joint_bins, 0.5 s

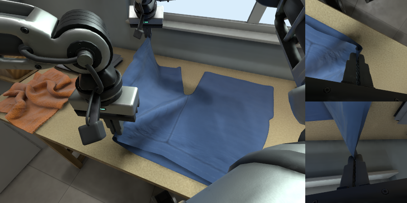R joints 114 35 -119 79 -103 67 -104, 634 -280 166, 52 -28 -81, 48 88 0, 2. L joints 111 7 -101 111 -73 76 -115, 302 -39 112, 1 0 -100, 56 83 0, 3. Torso joints 330. Base. Head -27 48. Camera 110 -36 401, 60 -30 -74, -45 -89 0

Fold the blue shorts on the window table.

135 135 130 138 130 132 125 4 131 126 132 128 133 131 135 4 128 128 128 128 128 128
